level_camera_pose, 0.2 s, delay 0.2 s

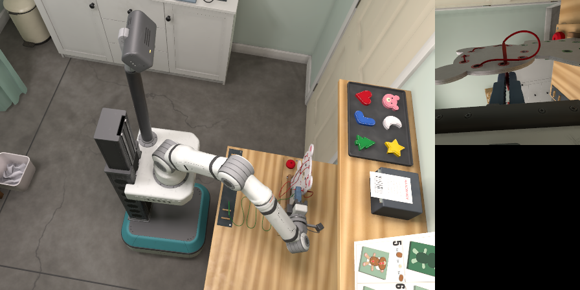R 415 1341 503, 15 17 97, -2 98 -17, 5. Base. Camera 1615, 6 89 46, 100 -7 0
R604835376515517597498598483005 B500500500

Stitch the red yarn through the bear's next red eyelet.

R603835376515517597498598483002
